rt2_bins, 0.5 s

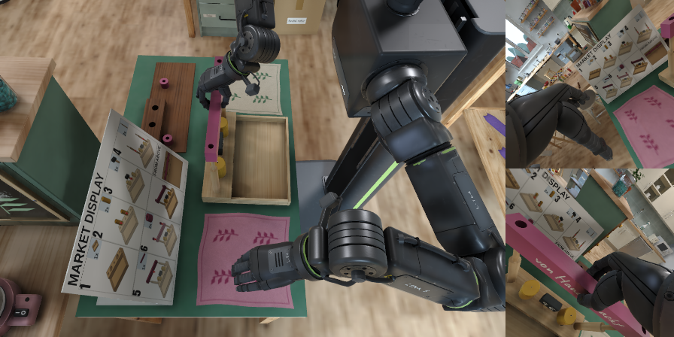R 434 47 1029, 0 -1 -100, 100 -8 0, 21, tips 13 20 104, 20 54 105, 5 54 105, -9 35 47, -18 35 43. L 344 453 1085, 0 0 -100, -100 0 0, 81, tips 13 10 103, 18 -89 104, 3 -90 105, -11 -90 102, -24 -88 86. Base. Camera 397 559 1644, -6 -47 -88, -100 6 4

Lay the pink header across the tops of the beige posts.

0 128 128 124 128 128 128 234 128 128 128 128 128 128 128 128 128 128 128 128 128 128 128 128 128 128 128 128 128 0 128 128 128 128 128 128 128 128 128 128 128 128 128 128 128 128 128 128
